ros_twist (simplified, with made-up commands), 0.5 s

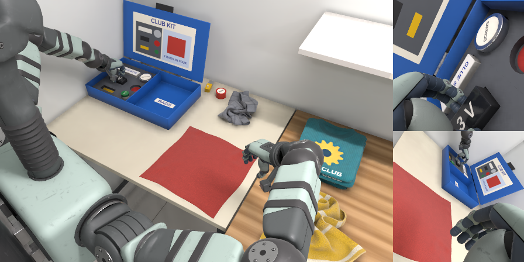R 440 -247 194, 5 16 -99, 29 94 17, 36, tips 12 15 104, 18 64 105, 3 64 105, -10 64 102. L 564 516 47, 7 21 -97, -97 -21 -12, 28, tips 13 -18 105, 20 -59 105, 6 -60 105, -8 -36 46. Base. Camera -47 -505 853, 52 49 -70, 67 -74 -1

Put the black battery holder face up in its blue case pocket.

right_twist: {linear: {x: 0.000, y: -0.001, z: 0.000}, angular: {x: 0.00, y: 0.00, z: 0.00}}
right_gripper: {position: 0.036}
right_thumb: {thumb_x: 0.000, thumb_y: 0.000, thumb_z: 0.000}
right_index: {index_x: 0.000, index_y: 0.000, index_z: 0.000}
right_middle: {middle_x: 0.000, middle_y: 0.000, middle_z: 0.000}
right_ring: {ring_x: 0.000, ring_y: 0.000, ring_z: 0.000}
left_twist: {linear: {x: 0.007, y: 0.003, z: -0.006}, angular: {x: -0.03, y: 0.15, z: 0.00}}
left_gripper: {position: 0.014}
left_thumb: {thumb_x: 0.000, thumb_y: 0.000, thumb_z: 0.000}
left_index: {index_x: 0.000, index_y: 0.000, index_z: 0.000}
left_middle: {middle_x: 0.000, middle_y: 0.000, middle_z: 0.000}
left_ring: {ring_x: 0.000, ring_y: 0.000, ring_z: 0.000}
cmd_vel: {linear: {x: 0.000, y: 0.000}, angular: {z: 0.000}}
